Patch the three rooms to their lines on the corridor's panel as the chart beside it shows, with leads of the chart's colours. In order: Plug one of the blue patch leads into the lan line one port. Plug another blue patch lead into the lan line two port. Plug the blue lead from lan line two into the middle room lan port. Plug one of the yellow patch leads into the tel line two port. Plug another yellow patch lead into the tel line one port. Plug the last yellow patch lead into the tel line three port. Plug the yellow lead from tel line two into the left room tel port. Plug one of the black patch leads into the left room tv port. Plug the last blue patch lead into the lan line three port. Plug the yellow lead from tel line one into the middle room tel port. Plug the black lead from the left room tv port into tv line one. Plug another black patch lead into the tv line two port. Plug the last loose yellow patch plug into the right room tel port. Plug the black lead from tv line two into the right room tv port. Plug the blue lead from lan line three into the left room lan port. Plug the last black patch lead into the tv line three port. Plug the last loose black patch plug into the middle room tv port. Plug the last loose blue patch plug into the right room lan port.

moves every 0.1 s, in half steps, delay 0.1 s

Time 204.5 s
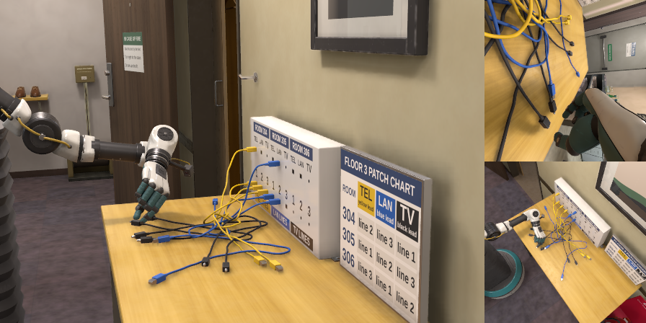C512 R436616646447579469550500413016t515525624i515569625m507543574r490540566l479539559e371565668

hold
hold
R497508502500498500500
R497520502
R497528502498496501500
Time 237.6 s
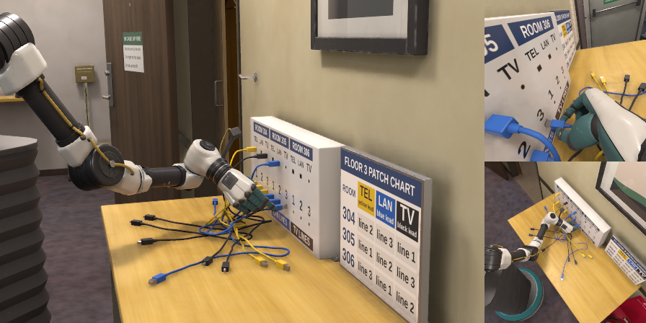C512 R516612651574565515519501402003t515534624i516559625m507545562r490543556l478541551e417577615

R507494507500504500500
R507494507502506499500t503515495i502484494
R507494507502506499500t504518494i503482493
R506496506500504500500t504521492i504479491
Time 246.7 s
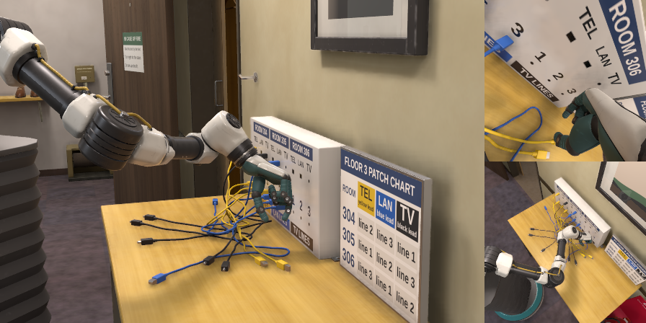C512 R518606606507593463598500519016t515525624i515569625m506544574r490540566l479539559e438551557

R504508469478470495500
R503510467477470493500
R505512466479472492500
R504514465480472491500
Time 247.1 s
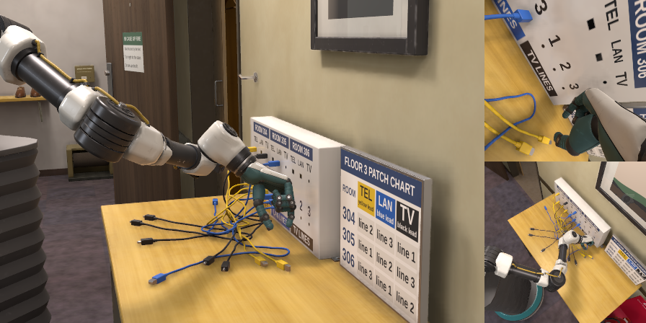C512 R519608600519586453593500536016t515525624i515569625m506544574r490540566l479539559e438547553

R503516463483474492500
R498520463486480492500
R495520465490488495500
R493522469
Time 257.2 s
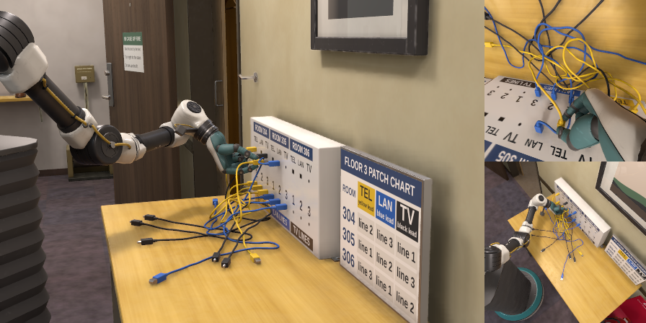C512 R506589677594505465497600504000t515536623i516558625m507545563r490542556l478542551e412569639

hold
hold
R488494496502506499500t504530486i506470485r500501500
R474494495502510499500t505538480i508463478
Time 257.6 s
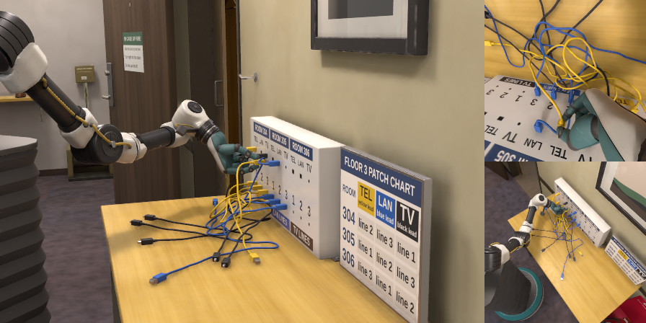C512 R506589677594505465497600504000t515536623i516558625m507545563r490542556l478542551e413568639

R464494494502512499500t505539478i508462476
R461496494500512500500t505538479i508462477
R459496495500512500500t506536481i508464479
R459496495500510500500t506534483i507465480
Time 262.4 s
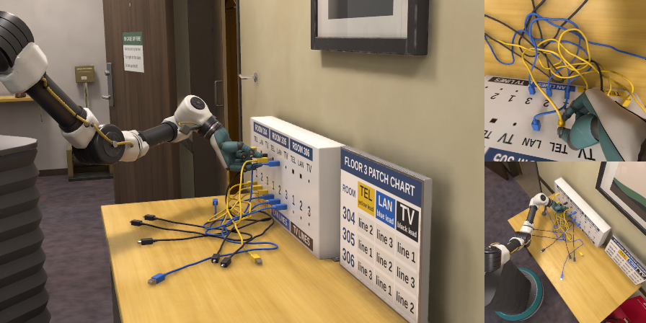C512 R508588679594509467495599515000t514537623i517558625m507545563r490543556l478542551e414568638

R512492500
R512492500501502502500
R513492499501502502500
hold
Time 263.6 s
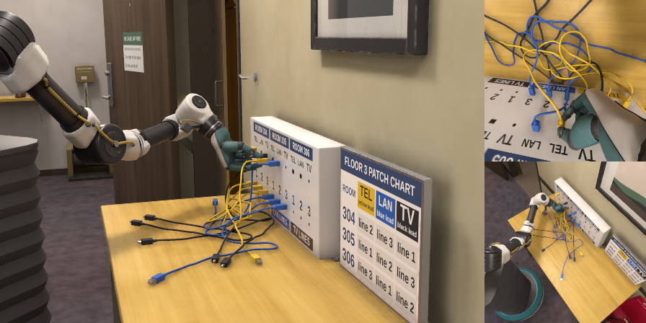C512 R508588679594512468492599514000t514537623i517558625m507545563r490543556l478542551e414568638

hold
hold
R497496499499500498500
hold
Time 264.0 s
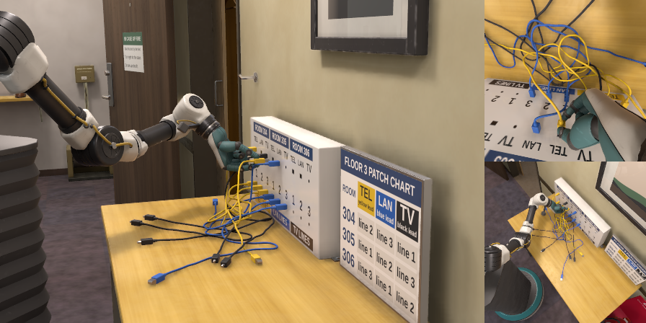C512 R506588678594512468492599514000t514537623i517558625m507545563r490543556l478542551e413569637

hold
R502494499502502496500
R504492500504504495500
R507492500
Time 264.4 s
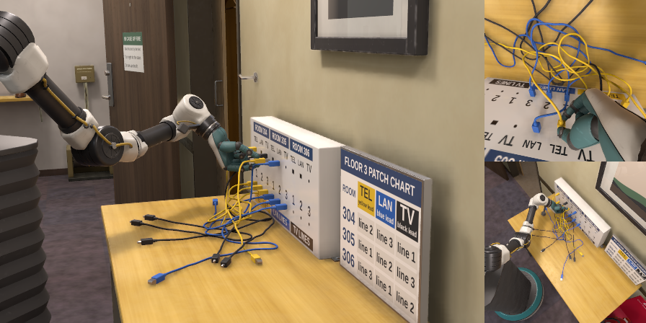C512 R507588678594511467494599514000t514537623i517558625m507545563r490543556l478542551e413569637

R507494500
R507494500
R507494500
R510494501
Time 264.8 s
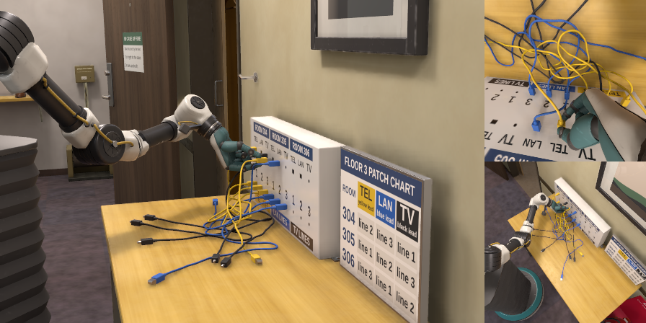C512 R508588679594510467495599515000t514537623i517558625m507545563r490543556l478542551e414568638

R512494500
R512492500499502503500
R512490500
R514490500499502503500
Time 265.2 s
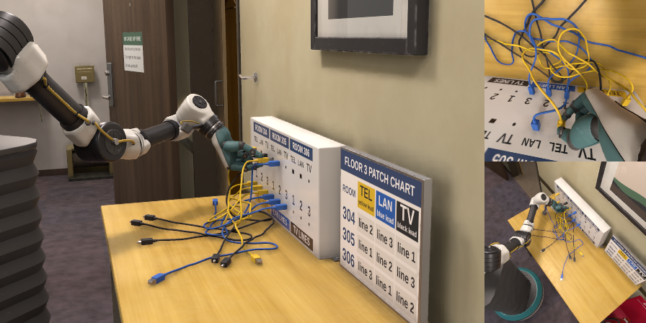C512 R509588679594511467493599515000t514537623i517558625m507545563r490543556l478542551e415567639

hold
hold
R506494499
R499496498500500500500
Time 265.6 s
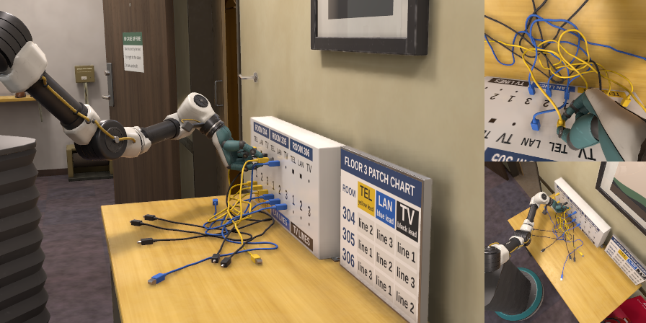C512 R509588679594512467492599514000t515537623i517558625m507545563r490543556l478542551e416566639

R493496497
R488494496
R485494498
R485494498
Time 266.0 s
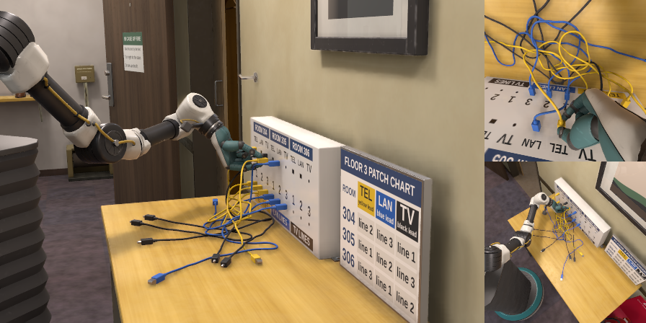C512 R508588679594512467492599514000t514537623i517558625m507545563r490543556l478542551e415568638

hold
R492496498
hold
hold
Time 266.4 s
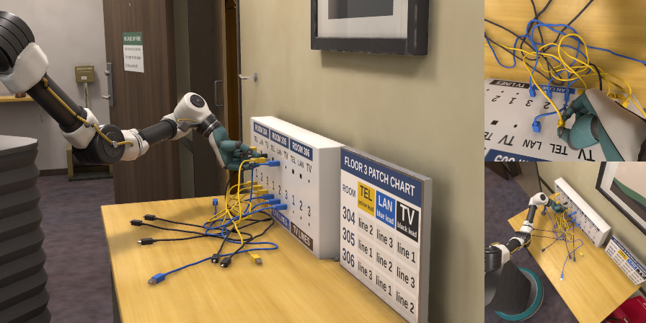C512 R506588678594512467492599514000t514537623i517558625m507545563r490543556l478542551e414568638

hold
R502496499501500494500
R506496499504500491500
R506496499
R507494500
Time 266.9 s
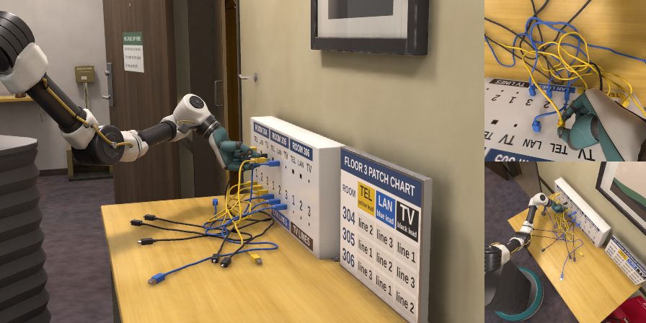C512 R507588678594510467495599515000t514537623i517558625m507545563r490543556l478542551e413569637

R507496500
R508496502
R508494502
R510492501500500500500
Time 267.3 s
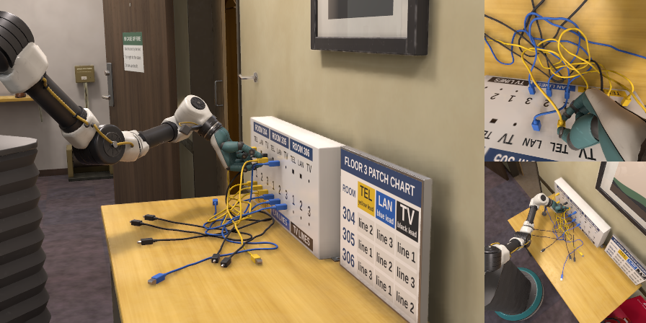C512 R508588679594509467496599515000t514537623i517558625m507545563r490543556l478542551e414568638

R512492500499500503500
R514492500
R515492502499502503500
R515492502
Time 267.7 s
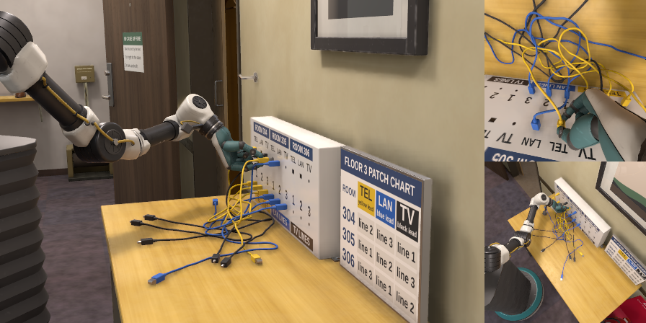C512 R509588679594511468493599514000t515537623i517558625m507545563r490543556l478542551e415567638

hold
hold
R507494500
R497494499
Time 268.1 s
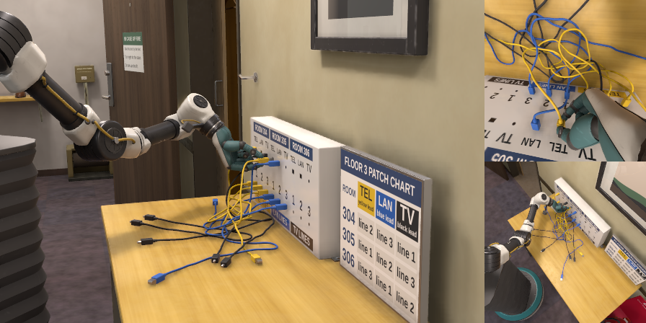C512 R509588679594512468493599514000t515537623i517558625m507545563r490543556l478542551e415566639

R493496497500500500500
R491496496
R489494497
R487494498
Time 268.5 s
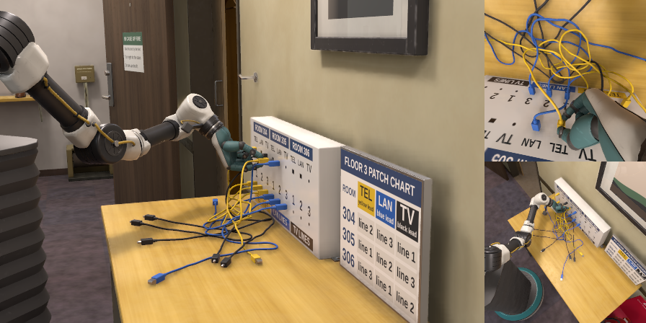C512 R509588679594512468492599514000t514537623i517558625m507545563r490543556l478542551e414568638

hold
R492496498
hold
hold
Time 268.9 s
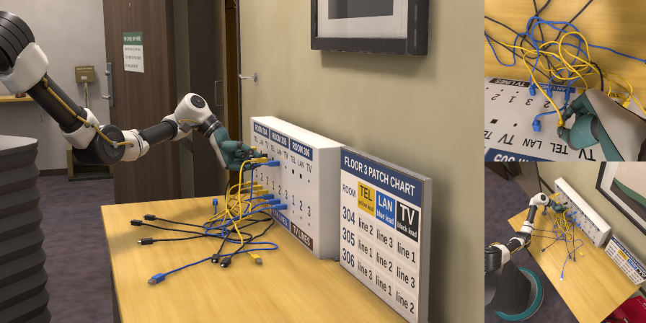C512 R507588678594512468493599514000t514537623i517558625m507545563r490543556l478542551e414568637

hold
R486498492502500499500
R475502482506500501500
R469504477514500503500
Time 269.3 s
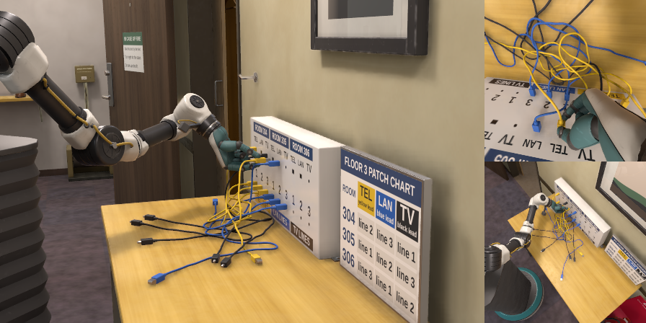C512 R506588678594512468493599514000t514537623i517558625m507545563r490543556l478542551e413569637

R474502474522500505500
R477504470530500507500
R476508465536500508500
R476510465537500507500
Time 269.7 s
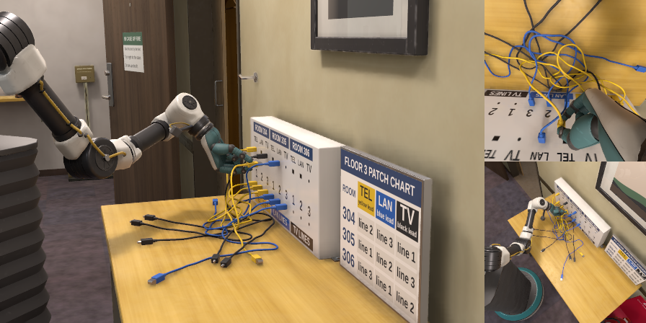C512 R501590673593520470489595528000t514537623i517558625m507545563r490543556l478542551e410576628

R477510463536500506500
R476510461538498505500
R476512461537498503500
R476514458539498502500
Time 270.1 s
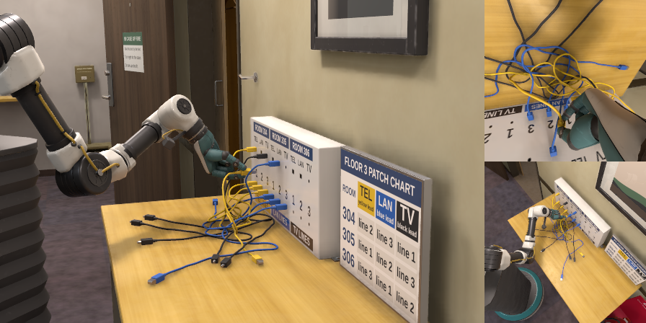C512 R497593666592531478484584552000t513537623i517558625m507545563r490543556l478542551e410582612

R478516457539498502500
R476518454539500502500
R476520454537500503500
R475522452537500503500
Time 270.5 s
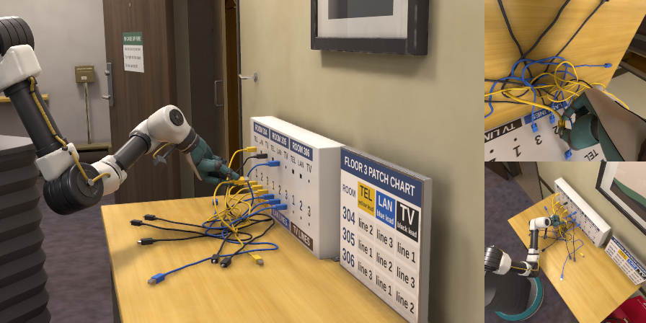C512 R492597657592537488483566573000t512537623i517558625m507545563r490543556l478542551e410583587

R473524449537500503500t506526489i504472487
R473528444536500506500
R474528443536500508500
R477528451531500509500
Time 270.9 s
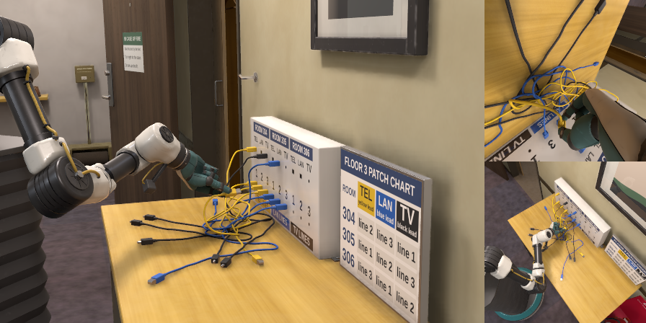C512 R487603647591542498482544588000t512537623i517558626m507545563r490543556l478542551e413574559

R478526457525500510500
R481524462522500512500
R486520469518500510500
R489518474512498509500
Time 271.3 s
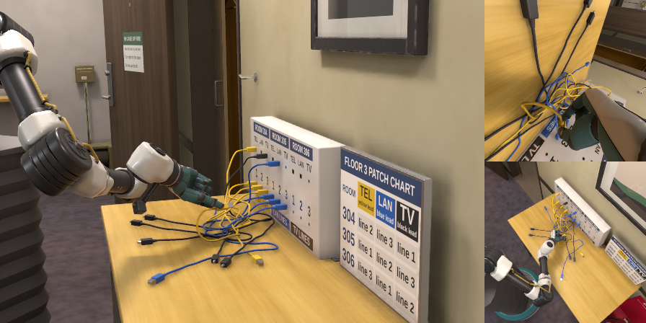C512 R483608637588548507479525594000t512537623i517557626m507545563r490543556l478542551e418558541

R492516479511500507500
R491516482511500510500
R491516482511500510500
R488516481508498509500
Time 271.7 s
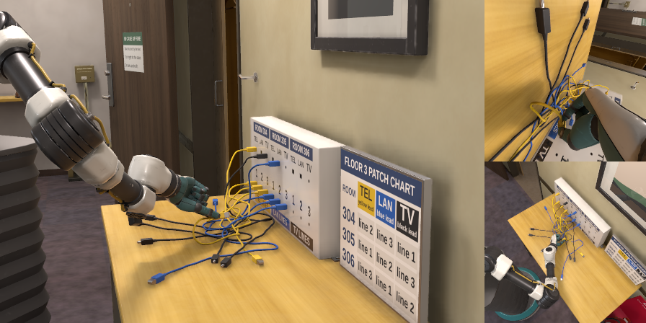C512 R481612632585552511477516596000t512537623i517557626m507545563r490543556l478542551e425545537

R487520480511498510500
R488524477512498512500
R489526474513498513500t507527489
R488530477512498512500
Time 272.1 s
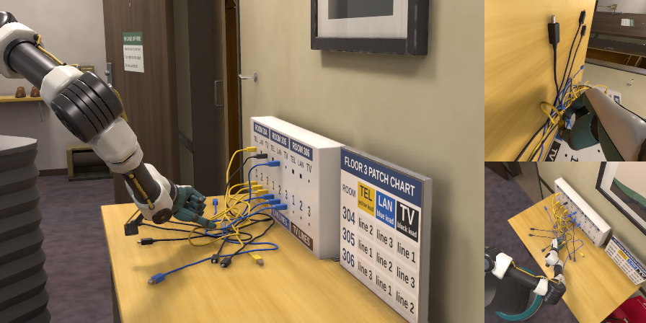C512 R479617627581556517475508596000t512537623i517557626m507545563r490543556l478542551e434534539

R489534479507500507500
R491530485503500505500
R493520493
R497510499
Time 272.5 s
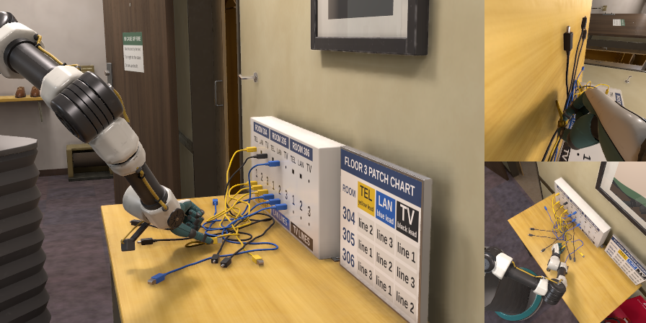C512 R477624622578560521474501597000t512536624i517557626m507545563r490543556l478542551e433535538

hold
R498498504
hold
hold
Rt504514495i502486494
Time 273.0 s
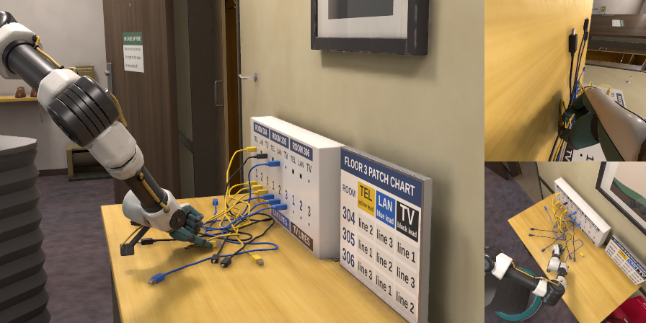C512 R477626621577560521474500596000t512536624i517557626m507545563r490543556l478542551e432537538

Rt501500500i501500500
Rt500498500i500502500
Rt500496500i499504500
Rt501495500i499507500m500500502r500499502l500499501
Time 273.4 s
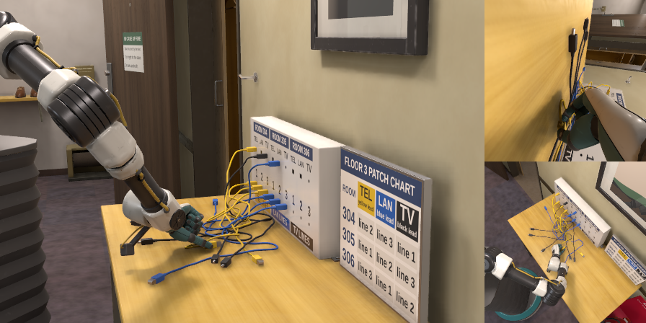C512 R477626621577560521474500596004t512533624i517558625m507545563r490543556l478542551e432537538

Rt502495500i498508500m500497504r500498506l501497503
Ri498507500m500500505r500499504l501498506
Rt502499500m500498505r500497504l501498505
R499496503i500499500m500500507r500498504l500500502
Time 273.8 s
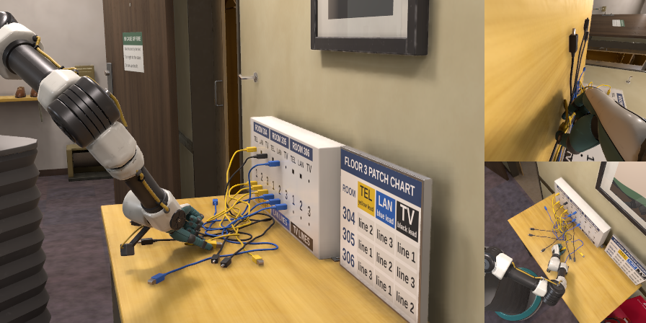C512 R477626621577560521474500596012t514528624i515567625m507544567r490542561l479540555e432537538

R502498503t501501500l500500502
Rm499501504l500500502
Rr500500502
Ri500499500l500500502
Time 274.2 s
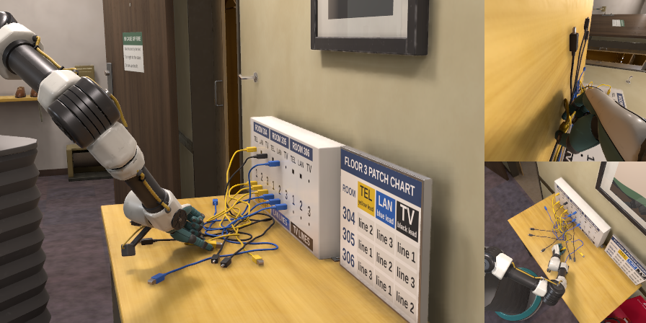C512 R477626622577560521474500596011t515529624i515566625m506543573r490540564l478539558e432537538

Rm500500501
Rr500501501
hold
Ri500498500
R500498504
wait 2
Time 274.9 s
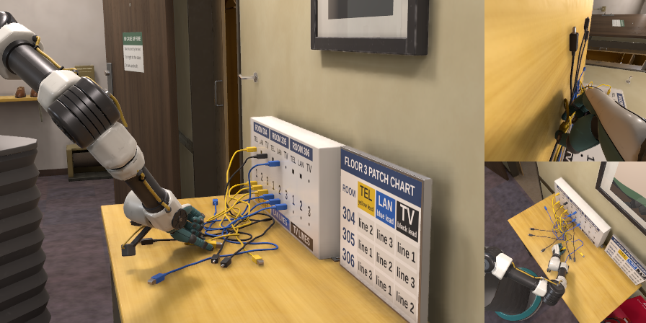C512 R477626622577560521474500596010t515529624i515564626m506543574r490540566l478539560e432537538

hold
R501490506510512501500t501504500i501494500
R504484510519520505500
R501484509517516504500t500504500i500494500
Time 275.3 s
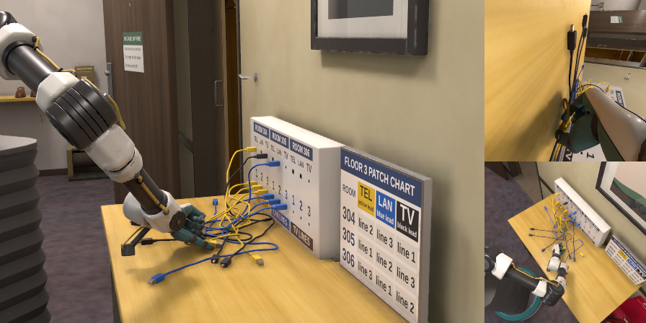C512 R478625622578560520479496598007t515530624i516561626m506543574r490540566l478539560e431538538

R499490506t500504500i500497500
R498486504t500502500
R498478504t501509497i502489496m500500499r500500499l501500499
R499466506t502518493i504479491m500500497r500500497l501500497
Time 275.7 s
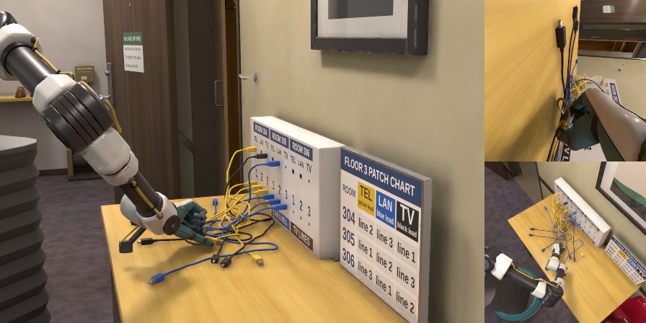C512 R478623623578560519483490598003t515533625i516558626m506543574r490540566l478539560e429540537

R501460506t502523491i504476489
R502458511t503524490i504476488m500500497r500500497l501500497
R504464514t503525490i503474487m500500497r500500497l500500498
R502478511m500500497r500500497l500500498
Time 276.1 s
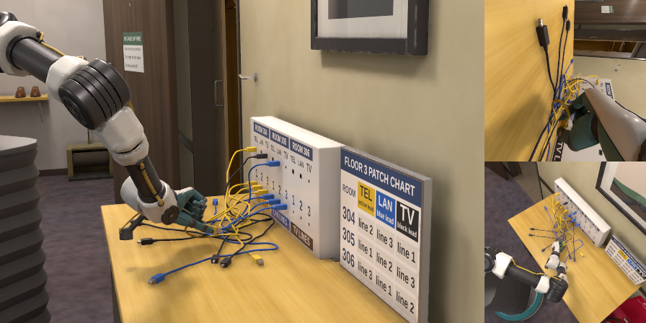C512 R478616624578560519483491598000t514535624i517556625m506543571r490540563l479539556e437529540

Rt505525489m500500497r500500497l500500498
Rt505524490i504476488m500500497r500500497l500501498
Rt505523491i504477489m500500497l500501498
Rt505522491m500500497r500501498l500501498
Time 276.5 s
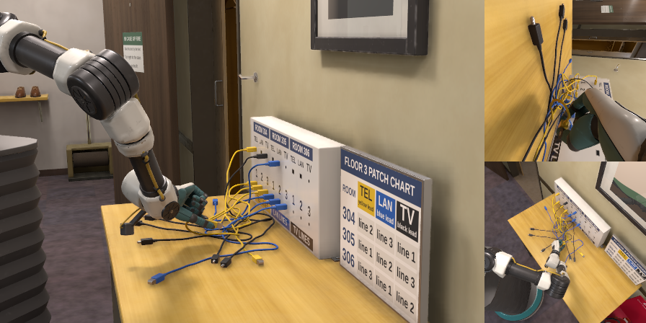C512 R479614625578560519483491598000t514535624i517556625m506544567r491540559l479540553e440526542

R498494504501502497500t505524490i503475488m500500497l500501498
R499486506499502491500t505525489i504475487m500501498r499501498
R498482508498504485500m500501498r499501499l500501499
R499482510499504479500m500501499
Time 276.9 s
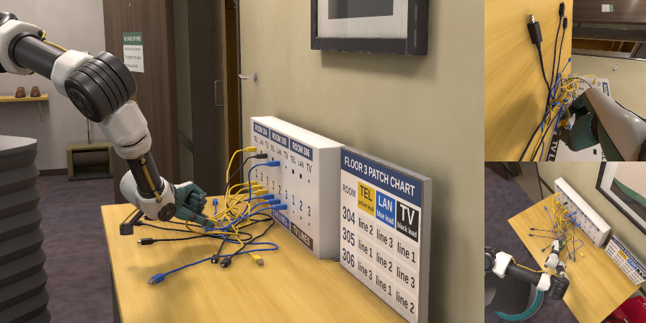C512 R479613625580557518484492598001t515535624i516556625m506544564r490541557l478541551e439527541

R497486511500506477500t506525489r500502499
R497488511498506478500
R498488513497506480500
R498488513497506480500
